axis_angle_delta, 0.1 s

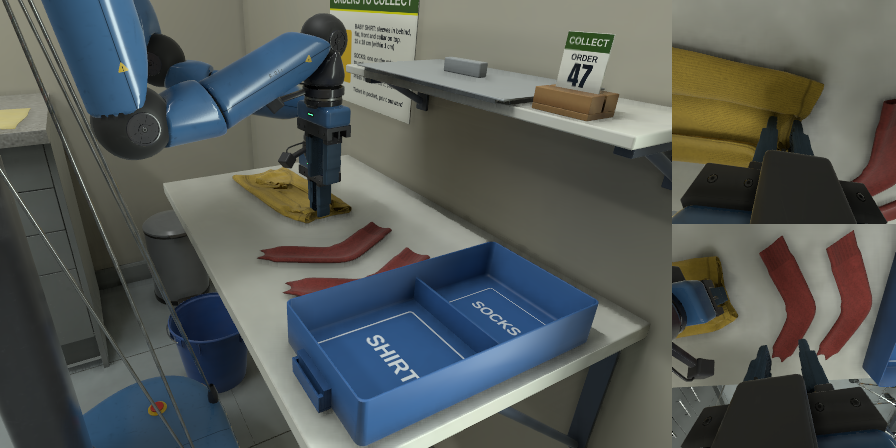R 425 -154 973, 0 1 -100, 12 -99 -1, 39. L 487 -13 835, 0 0 -100, 11 -99 0, 20. Base. Camera 73 -860 1257, 43 79 -44, 88 -47 1

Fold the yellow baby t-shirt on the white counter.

right position: 0.0 0.0 0.0
left position: -0.1 0.3 -0.3; rotation: 0.77 0.64 0.01 0.2; gripper: 1.6
base: 0.0 0.0 0.0
